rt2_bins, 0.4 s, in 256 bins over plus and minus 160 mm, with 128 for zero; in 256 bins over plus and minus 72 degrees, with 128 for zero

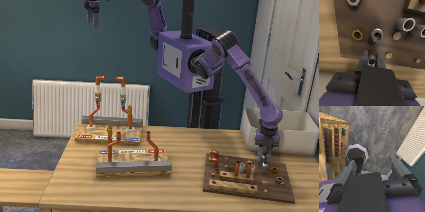R 421 -409 423, 0 0 -100, 0 -100 0, 94. L 42 670 45, 0 0 -100, 80 -60 0, 23. Base. Camera 1100 1671 878, -44 -80 -41, -89 46 4

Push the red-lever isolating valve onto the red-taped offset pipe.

0 128 128 128 128 128 128 0 137 124 171 128 128 130 255 128 128 128
